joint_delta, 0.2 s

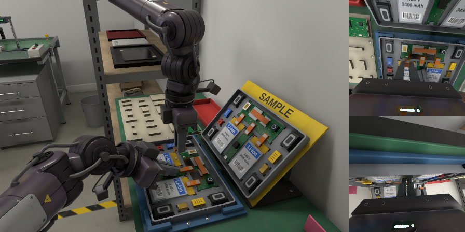R joints 15 19 -73 96 37 -44 27, 471 55 17, 77 26 -58, -30 95 3, 2. L joints 84 23 -108 79 -69 -2 -33, 508 107 45, 0 0 -100, 0 -100 0, 13. Torso joints 776. Base. Camera 358 -368 399, 24 85 -47, 96 -28 0

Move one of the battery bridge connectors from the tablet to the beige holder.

R499493501475484492504504 L500498499493500504495487 T499 B500500500
